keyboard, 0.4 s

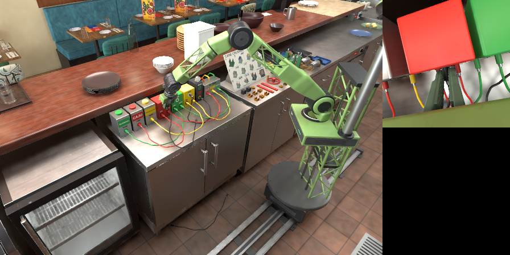R -181 954 1444, -25 92 30, 76 0 65, 12. Base. Camera 1913, -1 61 79, 100 1 0

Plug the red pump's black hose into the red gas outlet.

> z15 B 0 0 0.1
